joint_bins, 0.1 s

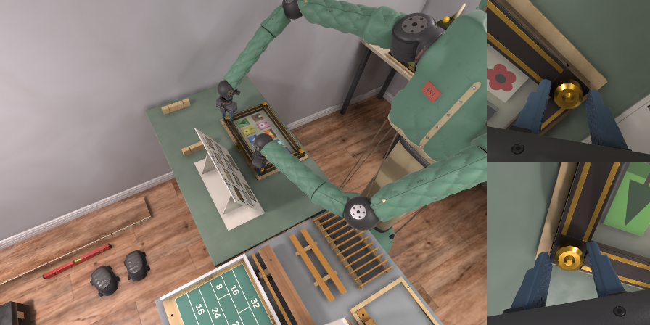R joints 65 76 -106 83 88 -50 -22, 609 -745 50, 0 1 -100, -52 86 0, 39. L joints 53 -7 -90 71 54 -82 22, 613 -350 50, 0 0 -100, 85 52 0, 39. Torso joints 939. Base. Camera 1063 297 1267, -27 -49 -83, -88 47 1

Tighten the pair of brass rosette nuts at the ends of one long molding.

128 128 128 128 128 128 86 91 125 127 133 127 124 125 166 91 128 128 128 128
